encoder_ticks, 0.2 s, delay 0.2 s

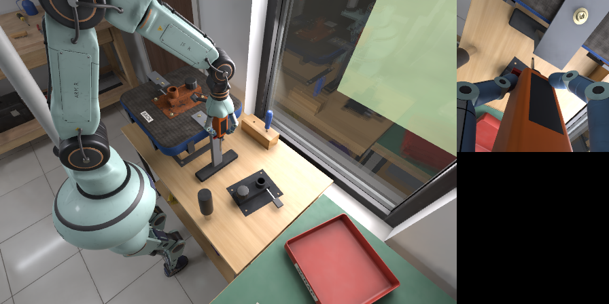R joints 17 11 119 1 46 -19, 379 -121 290, -1 0 -100, 100 1 -1, 41, tips 0 -27 146, 25 14 146, -26 13 146. Torso joints 316. Base. Camera 11 -586 916, 40 46 -79, 75 -66 0
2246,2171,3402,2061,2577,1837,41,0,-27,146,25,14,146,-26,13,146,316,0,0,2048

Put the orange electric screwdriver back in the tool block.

2191,2288,3203,2054,2656,1897,27,0,-2,134,-7,-4,127,6,-4,128,316,0,0,2048
